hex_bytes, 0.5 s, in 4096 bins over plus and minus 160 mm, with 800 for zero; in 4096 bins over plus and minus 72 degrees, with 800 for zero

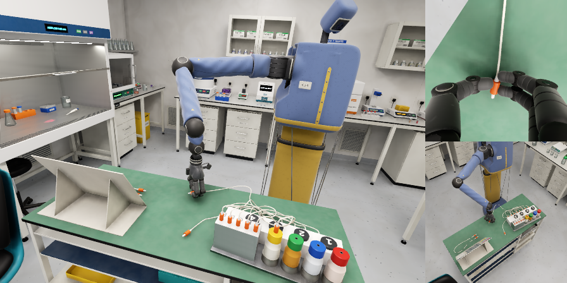R -47 701 979, 1 100 0, 44 -1 -90, 6, tips 0 -16 158, 15 12 160, -15 13 159. Base. Camera 718, 2 38 92, 100 -6 0

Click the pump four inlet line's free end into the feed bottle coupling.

8008026C57FD80D801FFF800800800800800800800800800800800800
